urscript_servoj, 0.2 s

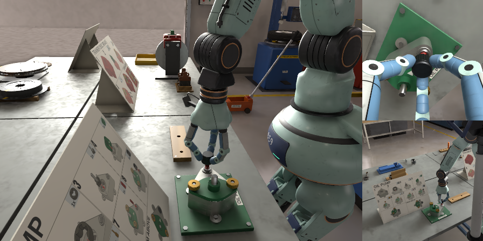R joints -27 21 129 -8 24 -152, 321 168 106, 0 0 -100, -99 -10 0, 23, tips 0 -20 146, 16 9 145, -17 9 145. Torso joints 292. Base. Camera 416 678 456, -5 -89 -45, -100 4 2
servoj([-0.4650, 0.3628, 2.2495, -0.1367, 0.4257, -2.6556])
rq_move(214)
set_thumb([0.000, -0.020, 0.146])
set_index([0.016, 0.009, 0.145])
set_middle([-0.017, 0.009, 0.145])
set_torso([0.292])
set_base([0.000, 0.000, 0.0000])

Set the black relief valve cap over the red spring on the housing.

servoj([-0.4621, 0.3745, 2.2553, -0.1391, 0.4076, -2.6535])
rq_move(241)
set_thumb([0.000, -0.010, 0.142])
set_index([0.003, 0.001, 0.138])
set_middle([-0.004, 0.002, 0.138])
set_base([0.000, 0.000, -0.0002])
